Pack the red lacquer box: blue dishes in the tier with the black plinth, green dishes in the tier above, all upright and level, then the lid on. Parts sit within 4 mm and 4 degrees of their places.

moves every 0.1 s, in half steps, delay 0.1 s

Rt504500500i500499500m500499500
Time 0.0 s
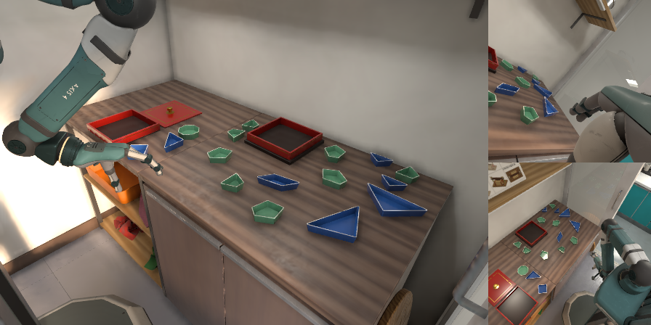C534 R437613399547588508588453504096t515488623i521606624m504606625e450517396

Rt515506501i501500500m500486501
Rt514515502i501486503m500485501
Rt510527503i502485503m499488501
Rt506527502i502485503m499485499
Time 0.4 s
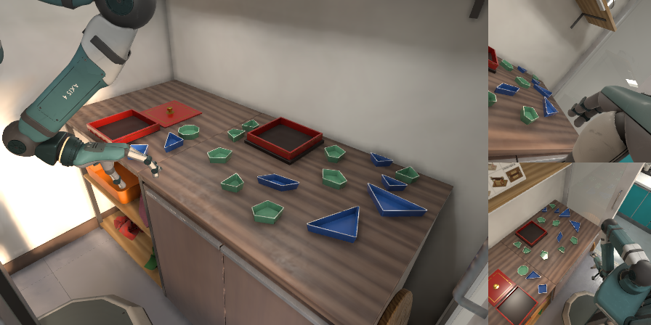C534 R437613399547588508588453504082t529498625i522597626m504593626e450517396

Rt505526499i501485501m500485498
Rt506526497i500485501m501486498
Rt506524495i499485500m501486497
Rt505517496i499485499m501486496
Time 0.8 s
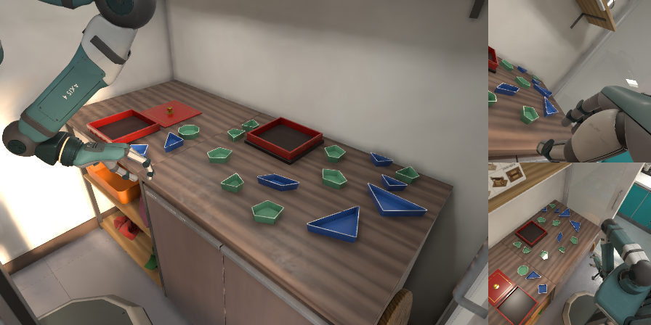C534 R437613399547588508588453504036t535528625i524580628m504578625e450517396

Rt505509497i499485498m501487495
Rt504503498i499485497m500487494
Rt504501499i498486496m500488494
Rt504500499i499488496m500488493
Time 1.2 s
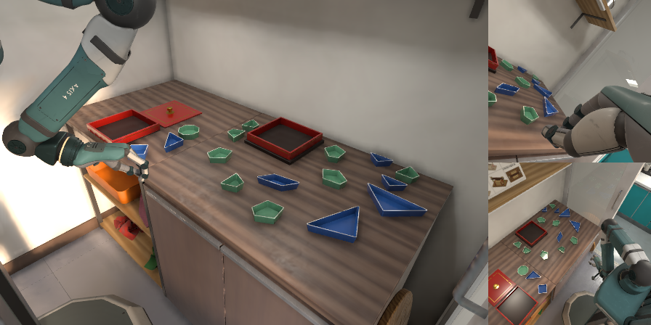C534 R437613399547588508588453504000t542545621i522558626m505558618e450517396

Rt504500499i499491496m500489492
R504500501m500490492
R510500503m501490491
R522502508499498504500m501491491
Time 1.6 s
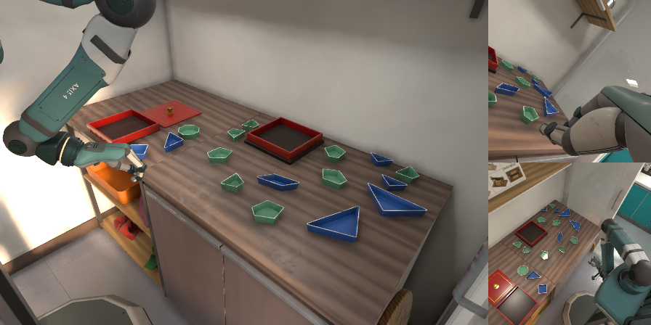C534 R437613399547588508588453504000t546545620i521548622m505545609e450517396

R534504512498496506500m500492490
R549504519498494509500m500493490
R562502525500494510500m500493490
R576496534498492512500m500494490
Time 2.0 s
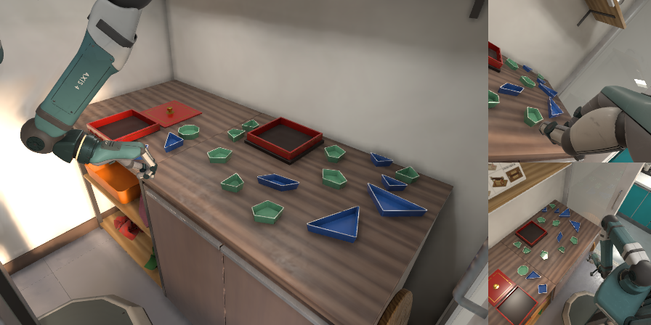C534 R445614402542590508590457508000t546545620i521547621m505533595e451510398

R586488540496490515500m500495490
R590478548494488516500m500498492
R589468552496488517500m500500494
R584456556496490517500m500501496
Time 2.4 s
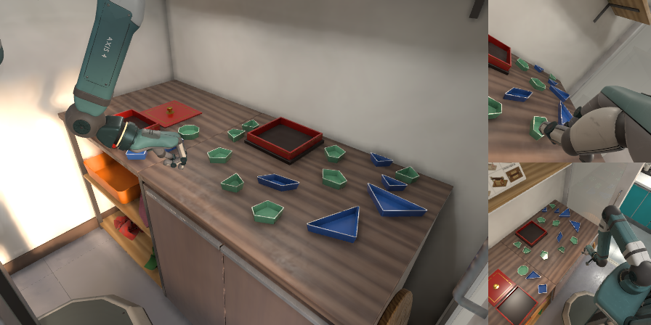C534 R463612411532594509593467515000t546545620i521547621m505528583e450492403

R578446556496490517500m500501496
R571436558494488516500m500502496
R563426559494488516500m500502496
R554416560494488516500m500502496
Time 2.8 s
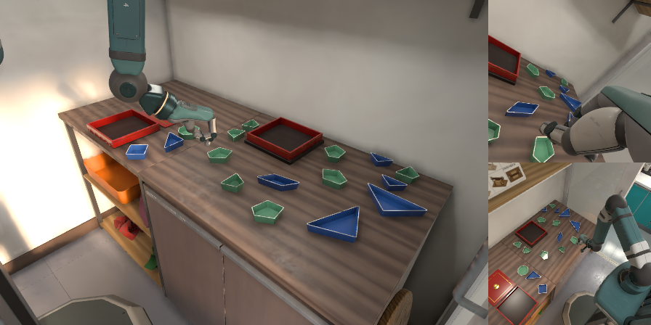C534 R478600423520598507595478524000t546545619i521547621m505530577e444470408

R546408561494488516500m500502496
R536400560494488516500m500502496
R526392560494488516500m500502497
R515384557494490516500m500502497
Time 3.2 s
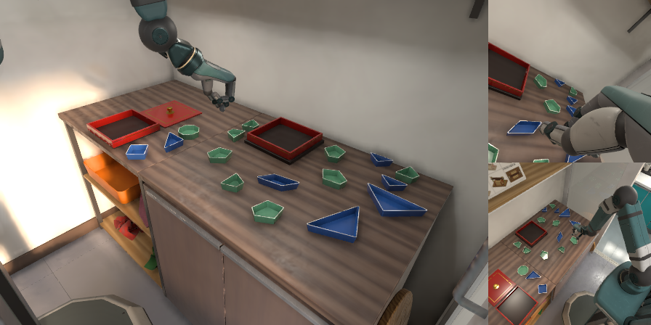C534 R487581435509600504594490532000t546545619i521547621m505533572e433450411

R504378555494490516500m500503497
R492374550492488516500m500503497
R483370546492488516500m500503497
R475376539493490515500m500503497
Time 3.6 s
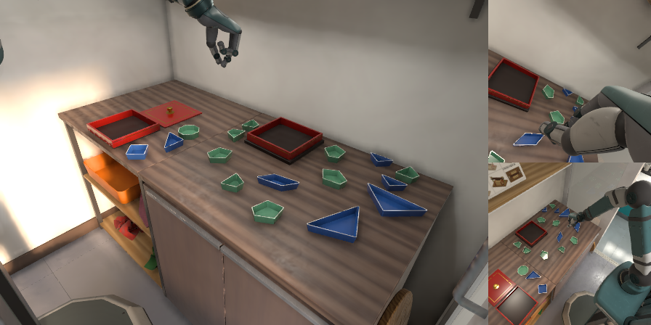C534 R487555445498600499592502540000t546545619i521547621m505536568e417433409

R470388530494490513500m500503497
R469408521494492511500m500503497
R472426516495494509500
R477446512496496507500
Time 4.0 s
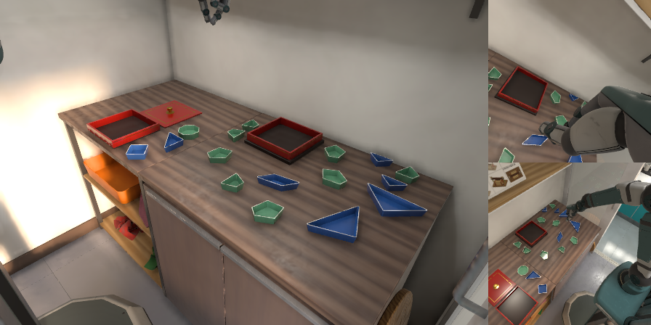C534 R481533450490599495588511546000t546545619i521547621m505540564e402423406

R486466507
R492484504
R497494503499498502500
R499500502
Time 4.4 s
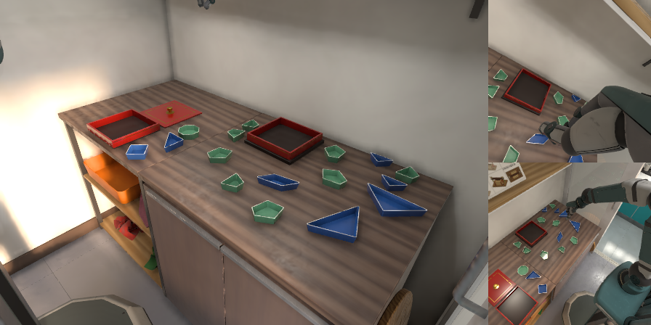C534 R478526452488599494587514547000t546545619i521547621m505541564e397420404

hold
hold
R500502500
R500506500e500506500
R500514500e500514500
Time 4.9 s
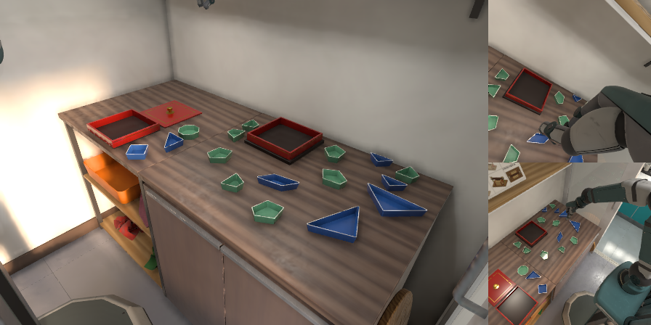C534 R478526452487599493587515547000t546545619i521547621m505541564e397420404

R500520500e498522499
R500526500e498528499
R500534500e500534500
R500540500e500540500
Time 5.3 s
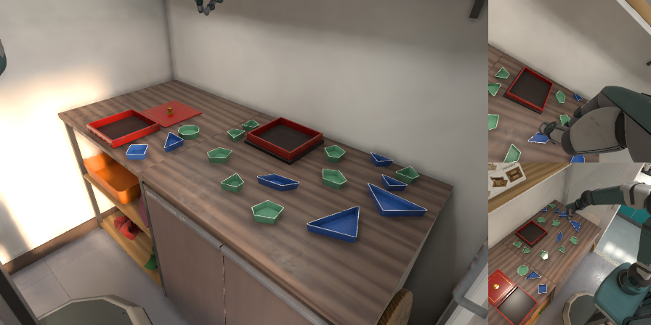C534 R478530452487599493587515547000t546545619i521547621m505541564e397425404

R501546498e502544501
R501550498e504546501
R500552500e503546503
R500548500e502544501
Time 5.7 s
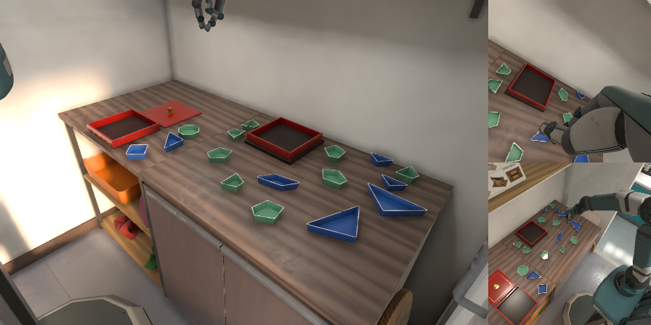C534 R478540452487599493587515547000t546545619i521547621m505541564e397433404

R500546500e502544501
R500544500e500542500
R500542500e500542500
R500540500e498542499
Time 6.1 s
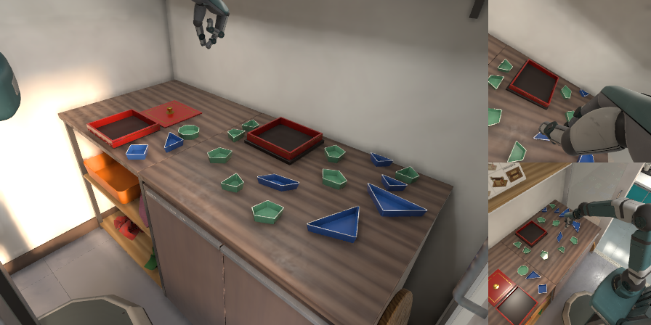C534 R478550452487599493587514547000t546545619i521547621m505541564e398443404

R500540500e498542499
R500544500e500542500
R500542500e500542500
R500542500e498542499
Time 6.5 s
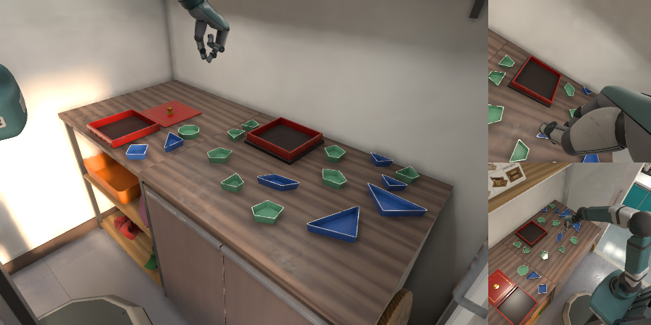C534 R478559452487599493587514547000t546545619i521547621m505541564e398452404

R500542500e498542499
R498542499e500542500
R500542500e500542500
R500540500e498542499
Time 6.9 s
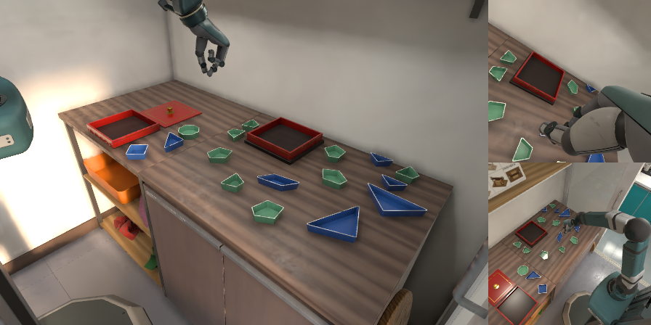C534 R478568452487599493587515547000t546545619i521547621m505541564e398460404

R500542500e498544499
R500544500e500544500
R500544500e500544500
R500544500e500544500
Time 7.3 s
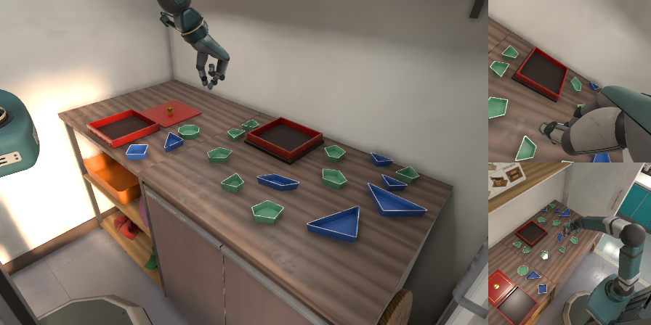C534 R478577452487599493587514547000t546545619i521547621m505541564e398470404

R500544500e500544500
R500542500e500542500
R500540500e498542499
R500542500e498542499
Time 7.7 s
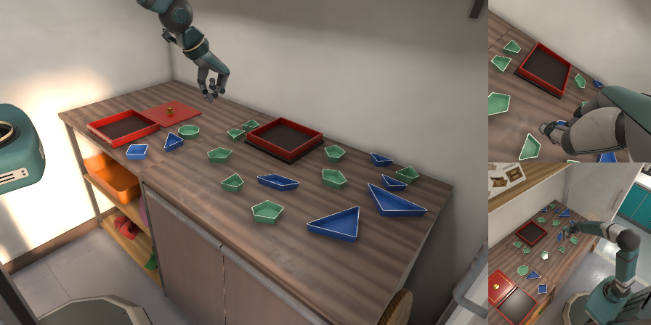C534 R478585452487599493587515547000t546545619i521547621m505541564e398479404

R500544500e500544500
R500546500e502544501
R501542498e500542500
R500540500e500542500
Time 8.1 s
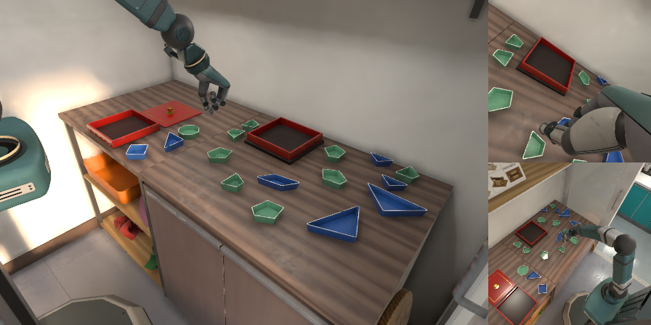C534 R478595452487599493587514547000t546545619i521547621m505541564e398488404

R500540500e498542499
R500544500e500544500
R500544500e500544500
R500544500e500544500
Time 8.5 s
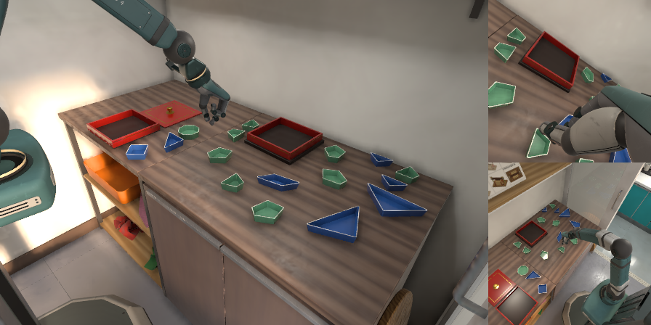C534 R478604452487599493587514547000t546545619i521547621m505541564e398497404

R500544500e500544500
R500544500e500544500
R500544500e500544500
R500544500e500544500
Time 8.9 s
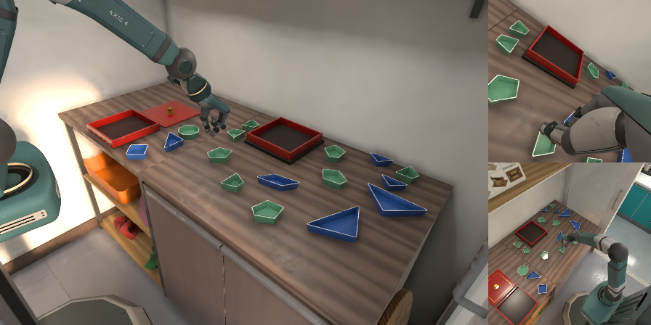C534 R478613452487599493587515547000t546545619i521547621m505541564e398506404

R500540500e498542499
R500534500e495540496
R500526500e494534498
R500518500e497524497
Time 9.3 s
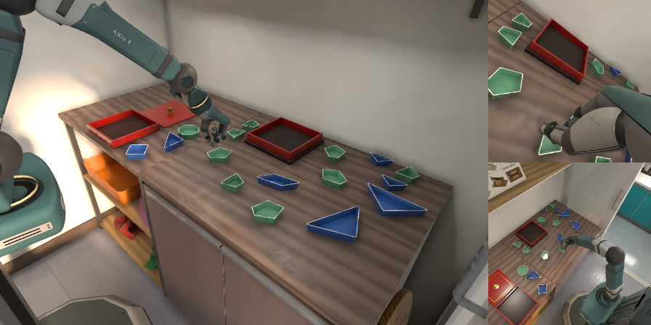C534 R478621452487599493587515547000t546545619i521547621m505541564e397515404

R501512498e498514499
hold
hold
hold
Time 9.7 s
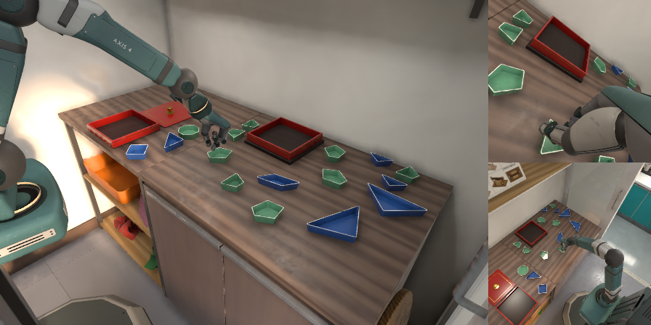C534 R478624452487599493587514547000t546545619i521547621m505541564e397518404

hold
R477506509499496504500
R450512523495490509500
R417516538491484514500
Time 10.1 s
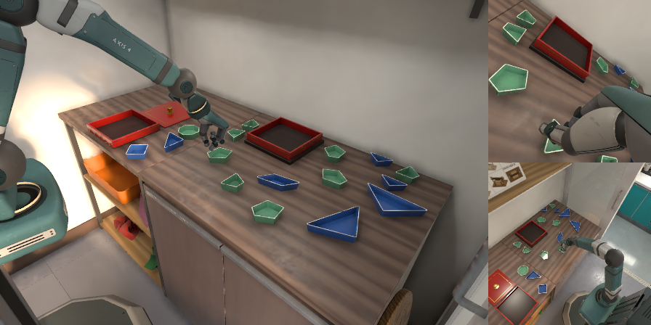C534 R475625453486599492586516549000t546545619i521547621m505541564e396518404

R397520550488478518500
R382524556486474520500
R375524560483470520500
R373524564483468520500
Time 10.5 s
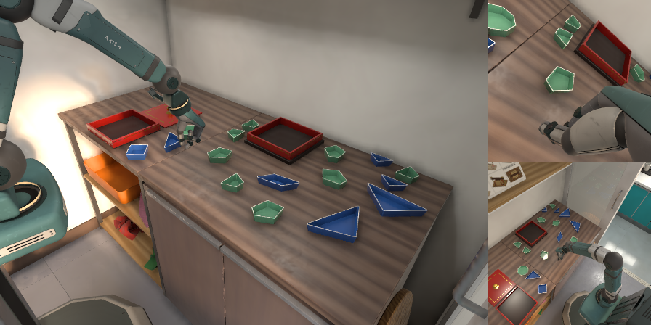C534 R453629462476595480574531560000t546545619i521547621m505541564e392517407

R371526565482468519500
R371526565480466518500
R373524564480464515500
R378524560481466513500
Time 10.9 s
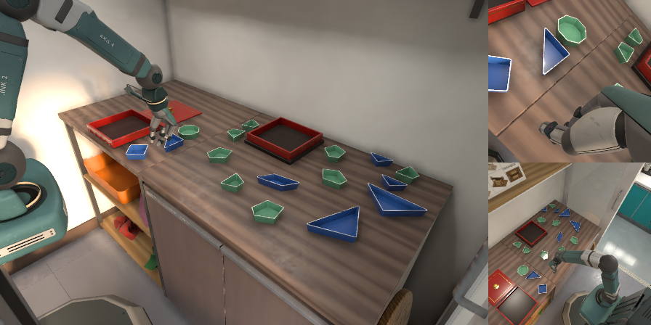C534 R427634474472588462552548570000t546545619i521547621m505541564e389519415

R391522553483470512500
R419516539485478509500
R447510526491486505500
R474506512496492502500
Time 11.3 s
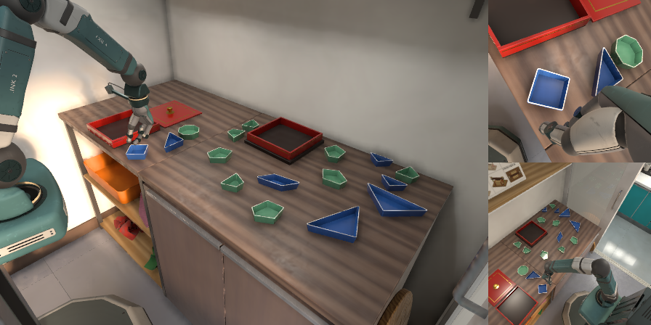C534 R408637482475581446535559573000t546545619i521547621m505541564e385522425

R491502505
hold
hold
B499500499
B495500493
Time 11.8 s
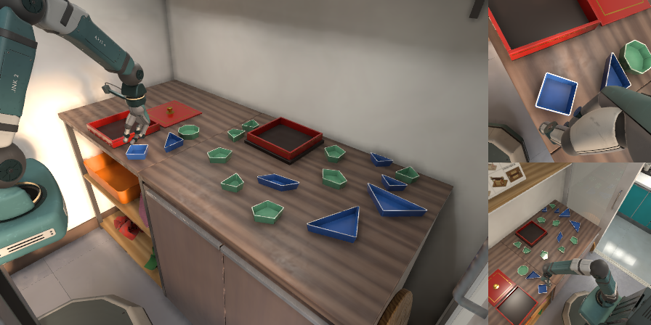C534 R406638484476580445533560573000t546545619i521547621m505541564e384523427

B486500480
B474501464
R500498497500502500500 B464502450
R501498496 B456502439
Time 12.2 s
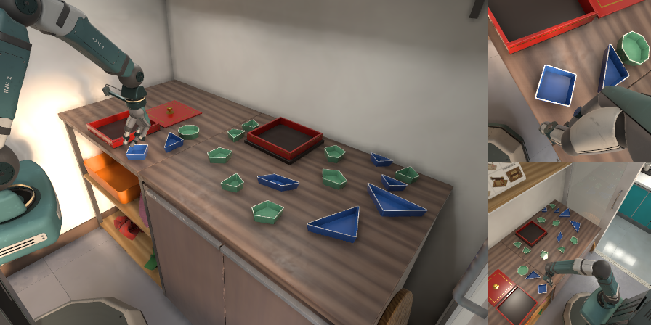C534 R407638478473580446536560571000t546545619i521547621m505541564e382523422

B451503433
B447504426
B445504423
B445504426
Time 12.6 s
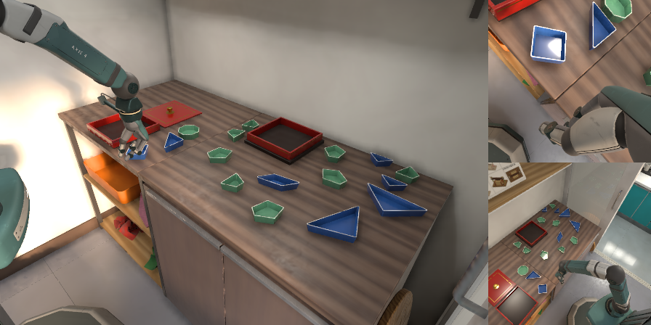C534 R408638458464580452548560564000t546545619i521547621m505541564e374523405

B448503430
B454503437
B461502446
B470502459
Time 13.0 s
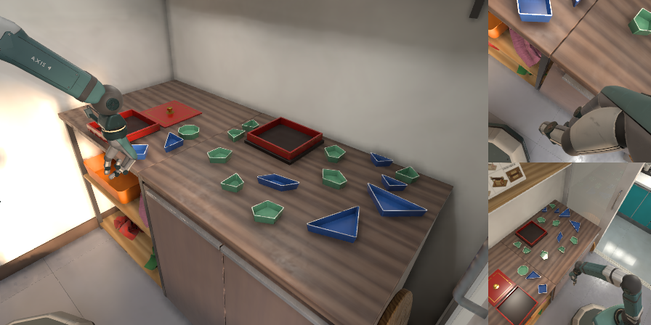C534 R404638430454580462562560551000t546545619i521547621m505541564e360523389

B480501474
R500502503 B492501488
B503500492
B514500484
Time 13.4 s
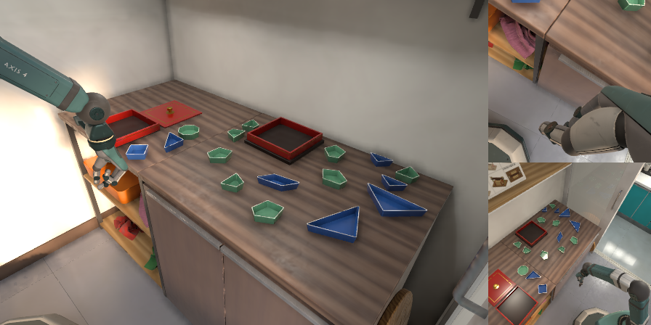C534 R401638421451580466566560545000t546545619i521547621m505541564e354523383

B525500469
B536499456
R504500498 B546498443
B553497434
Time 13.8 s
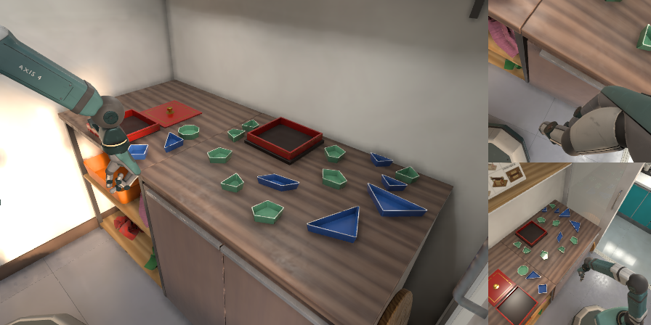C534 R414638415448580470569560540000t546545619i521547621m505541564e365523381

R503500497 B560496428
B564496423
B567495421
B567495419
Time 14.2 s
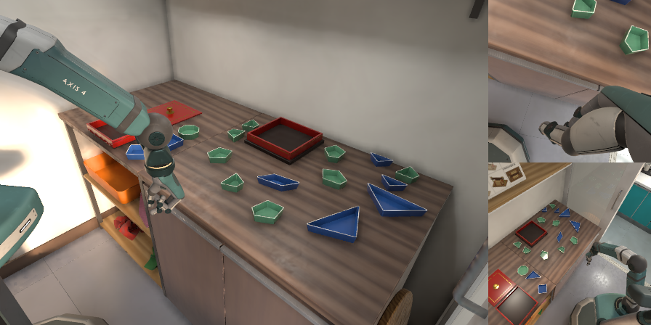C534 R448638392443580480576560526000t546545619i521547621m505541564e392523369

B567495421
B564495425
B559496430
B552496440
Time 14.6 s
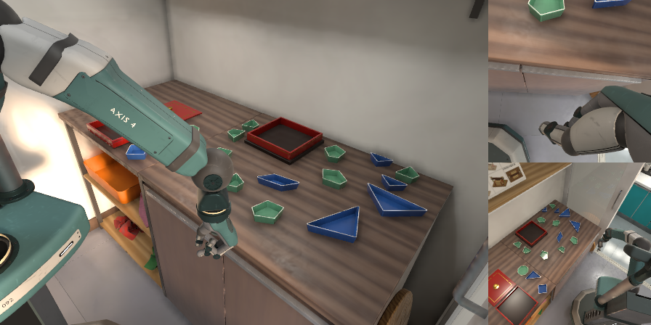C534 R480638358440580494579560508000t546545619i521547621m505541564e420523348

B543497450
B534498462
B523499475
R497498503 B512499487
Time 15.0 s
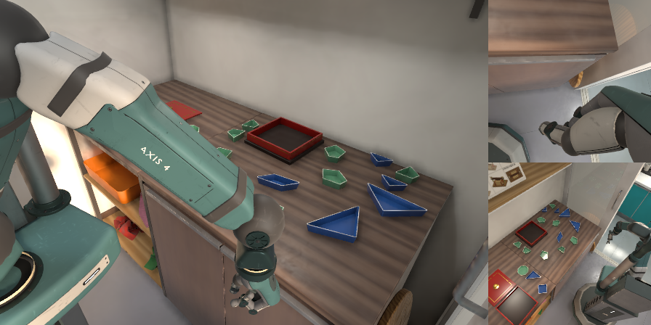C534 R497638331440580504580560495000t546545619i521547621m505541564e436523331

R498498506 B505499498
B506499510
B511499522
R501502498500498500500 B517500534
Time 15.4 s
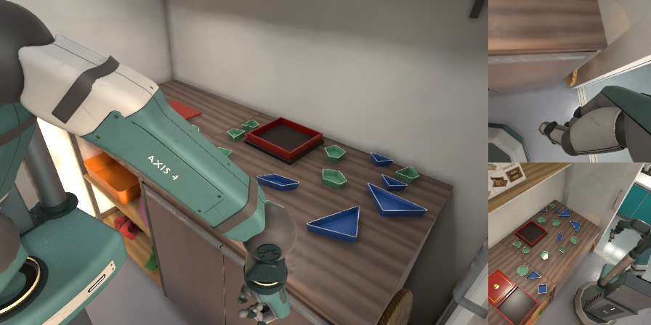C534 R500638329440580504580560494000t546545619i521547621m505541564e439523329

B522500545
R500500503 B526501555
B531501563
B535502571
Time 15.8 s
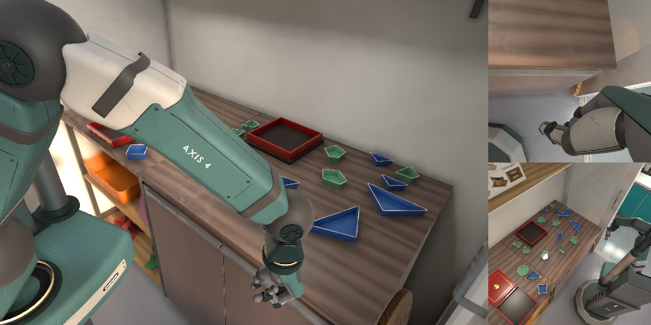C534 R508638338440580497580560504000t546545619i521547621m505541564e448523331

B538502578
B540503583
R499500502 B542503585
B543503586
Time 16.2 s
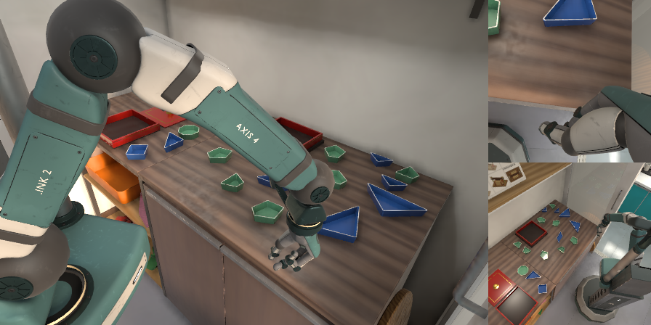C534 R519638357442580484577560521000t546545619i521547621m505541564e462523338

B543504586
B542504585
B540503581
B538503574
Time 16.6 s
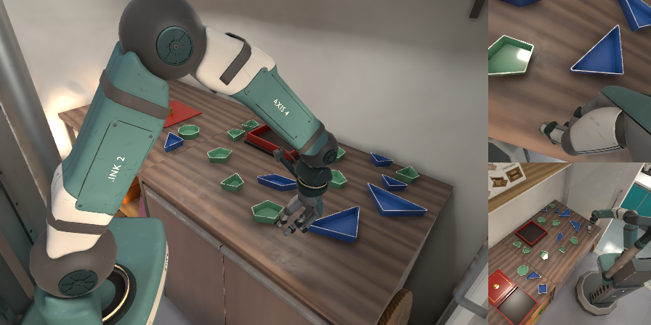C534 R526638379447580472571560537000t546545619i521547621m505541564e476523349

B534503568
B531503561
B526502550
R501498498 B522502540
